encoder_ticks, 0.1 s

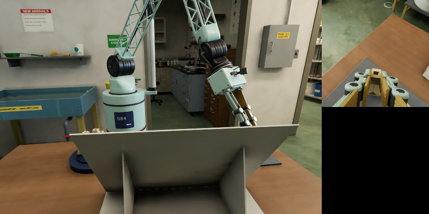R joints -40 37 119 25 -12 -17, 701 515 122, 49 29 -82, 51 -86 0, 19. Torso joints 155. Camera 1265 103 399, -95 12 -29, 14 99 -2
1599,2469,3407,2333,1914,1855,19,155

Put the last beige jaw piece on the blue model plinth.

1612,2445,3418,2351,1931,1825,9,155
